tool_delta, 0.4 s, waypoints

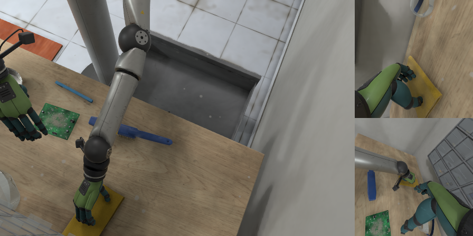R -335 747 284, 0 100 0, 50 0 -87, 96, tips 15 -12 123, 21 106 124, 4 106 125, -13 107 122, -28 104 102. L -194 974 67, 32 87 -37, 70 5 71, 55, tips 14 -12 124, 21 -82 126, 4 -82 125, -12 -83 122, -28 -85 109. Camera 1872, 5 93 35, 100 -5 0

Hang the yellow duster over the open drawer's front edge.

R500500500 L502502504500500500491t503492500i501507500m500507500r500507500l499505500
